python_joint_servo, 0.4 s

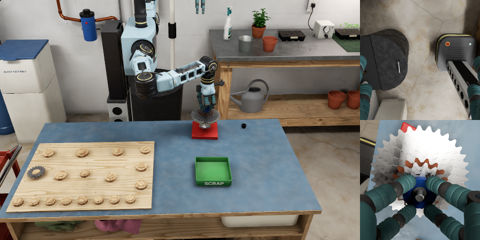R joints 62 86 -57 120 91 -95 101, 385 -365 159, 0 0 -100, 38 -93 0, 9, tips 21 -12 129, 19 14 130, -19 12 129, -19 -12 129. L joints 4 134 7 91 135 -99 96, 382 421 398, 0 0 -100, 0 -100 0, 112, tips 19 66 131, 19 -66 131, -19 -66 131, -19 66 131. Torso joints 750. Base. Camera 262 -1738 1031, 0 82 -57, 100 0 0
right.servo_j([1.076, 1.497, -0.992, 2.091, 1.581, -1.662, 1.770])
right.gripper.move(0.009)
right.move_thumb(0.021, -0.012, 0.129)
right.move_index(0.019, 0.014, 0.130)
right.move_middle(-0.019, 0.012, 0.129)
right.move_ring(-0.019, -0.012, 0.129)
left.servo_j([0.076, 2.338, 0.123, 1.586, 2.352, -1.725, 1.670])
left.gripper.move(0.112)
left.move_thumb(0.019, 0.066, 0.131)
left.move_index(0.019, -0.066, 0.131)
left.move_middle(-0.019, -0.066, 0.131)
left.move_ring(-0.019, 0.066, 0.131)
torso.move(0.750)
base.move(0.000, 0.000, 0.000)

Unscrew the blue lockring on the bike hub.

right.servo_j([1.046, 1.499, -0.967, 2.095, 1.577, -1.655, 0.711])
right.gripper.move(0.000)
right.move_thumb(0.019, -0.007, 0.127)
right.move_index(0.019, 0.003, 0.126)
right.move_middle(-0.019, 0.003, 0.125)
right.move_ring(-0.019, -0.004, 0.126)
left.servo_j([0.076, 2.339, 0.123, 1.585, 2.352, -1.726, 1.669])
